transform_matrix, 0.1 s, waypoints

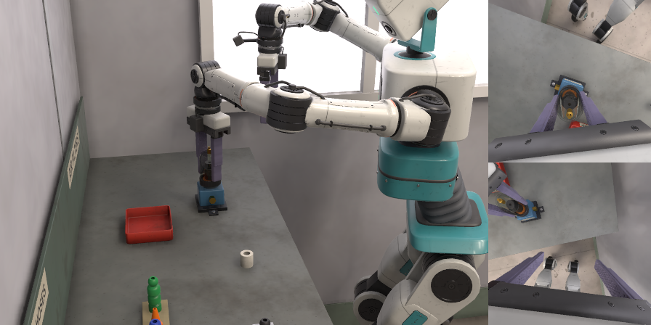R 439 -40 199, 0 0 -100, 0 -100 0, 128. L 560 159 92, 0 0 -100, -74 67 0, 51. Camera 176 1584 748, 19 -90 -39, -98 -20 -1
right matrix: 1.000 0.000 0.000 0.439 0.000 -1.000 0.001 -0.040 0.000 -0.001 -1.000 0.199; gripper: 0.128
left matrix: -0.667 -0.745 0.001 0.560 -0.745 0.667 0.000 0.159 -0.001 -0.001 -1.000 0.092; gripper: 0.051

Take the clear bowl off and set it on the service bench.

right matrix: 1.000 0.001 0.000 0.439 0.001 -1.000 0.001 -0.040 0.000 -0.001 -1.000 0.199
left matrix: -0.459 -0.889 0.001 0.560 -0.889 0.459 0.001 0.159 -0.001 -0.001 -1.000 0.095; gripper: 0.041
